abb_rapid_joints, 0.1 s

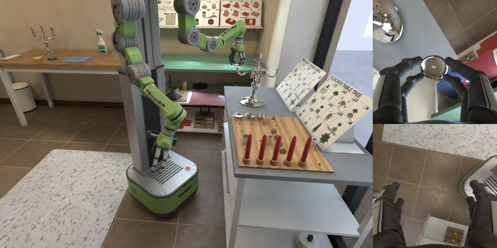R joints 8 -24 47 53 126 103 6, 340 -328 712, -20 -34 -92, -75 66 -8, 126, tips 18 -74 147, 18 74 147, -18 74 147, -18 -74 147. L joints 78 4 52 56 58 -145 -23, 173 660 945, -1 0 -100, -100 4 1, 40, tips 18 25 147, 18 -31 146, -18 -29 146, -18 25 146. Torso joints 763. Base. Camera 993 -865 1379, -57 66 -49, 76 65 -1
T_ROB_R: MoveAbsJ [8.4,-24.5,47.0,52.8,126.4,102.5,5.5], vmax, fine, tool0;
T_ROB_R: g_MoveTo 126.1;
T_ROB_R: Set_thumb [18.4,-73.9,146.7];
T_ROB_R: Set_index [18.4,73.8,146.7];
T_ROB_R: Set_middle [-18.4,73.7,146.7];
T_ROB_R: Set_ring [-18.4,-73.7,146.7];
T_ROB_L: MoveAbsJ [78.5,4.5,51.7,55.5,57.5,-145.2,-23.2], vmax, fine, tool0;
T_ROB_L: g_MoveTo 39.9;
T_ROB_L: Set_thumb [18.5,25.2,146.8];
T_ROB_L: Set_index [18.4,-30.7,146.1];
T_ROB_L: Set_middle [-18.4,-28.7,146.3];
T_ROB_L: Set_ring [-18.4,24.8,146.0];
Set_torso [763.4];
Set_base [0.0,0.0,0.0];

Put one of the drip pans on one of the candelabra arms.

T_ROB_R: MoveAbsJ [8.3,-24.3,46.7,52.6,126.5,102.2,5.7], vmax, fine, tool0;
T_ROB_R: Set_thumb [18.4,-73.8,146.7];
T_ROB_R: Set_index [18.4,73.6,146.7];
T_ROB_R: Set_middle [-18.4,73.6,146.7];
T_ROB_R: Set_ring [-18.4,-73.6,146.7];
T_ROB_L: MoveAbsJ [74.5,11.6,52.5,49.2,60.8,-148.9,-15.9], vmax, fine, tool0;
T_ROB_L: g_MoveTo 25.2;
T_ROB_L: Set_thumb [18.7,17.8,144.4];
T_ROB_L: Set_index [19.4,-23.9,145.0];
T_ROB_L: Set_middle [-17.4,-15.9,143.3];
T_ROB_L: Set_ring [-17.4,16.7,143.9];
Set_torso [765.2];
Set_base [-0.1,0.1,0.0];
